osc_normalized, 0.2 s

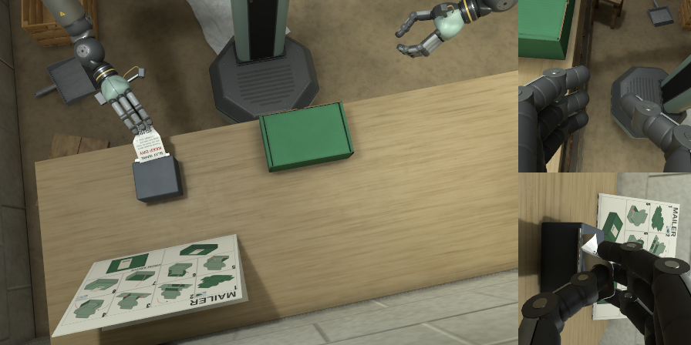R 447 -445 997, 87 40 -29, 26 13 96, 0, tips 0 -4 143, 23 4 144, 0 9 147, -23 2 146. L 371 299 1065, -1 -77 -64, -100 1 1, 27, tips 0 23 144, 23 -21 146, 0 -21 146, -23 -21 146. Base. Camera 838 -192 2009, -19 4 -98, 19 98 0

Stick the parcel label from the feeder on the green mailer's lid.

[-0.008, -0.004, 0.005, 0.000, 0.000, 0.000, 1.00, 0.000, 0.000, 0.000, 0.000, 0.000, 0.000, 0.000, 0.000, 0.000, 0.000, 0.000, 0.000, 0.000, 0.000, 0.000, 0.000, 0.000, 0.000, 0.56, 0.000, 0.000, 0.000, 0.000, 0.000, 0.000, 0.000, 0.000, 0.000, 0.000, 0.000, 0.000, 0.000, 0.000, 0.000]
